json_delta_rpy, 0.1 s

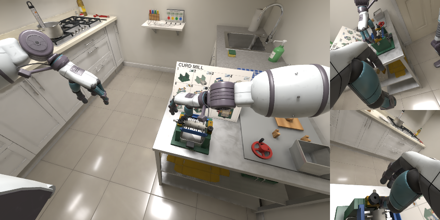R 530 11 1040, 8 14 -99, 56 81 16, 32, tips 19 34 152, 34 86 155, 9 86 154. L 473 384 1132, 1 0 -100, -9 100 0, 50, tips 21 -9 153, 21 -106 155, 9 -54 92. Base. Camera 105 12 1546, 65 11 -75, 16 -99 0

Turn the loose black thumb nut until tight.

{"right": {"position": {"x": -9.9, "y": -1.8, "z": -1.4}, "rotation": {"roll": -2.1, "pitch": 1.4, "yaw": 0.3}, "grip": 0.32, "thumb": {"thumb_x": 0.4, "thumb_y": -1.0, "thumb_z": 0.4}}}
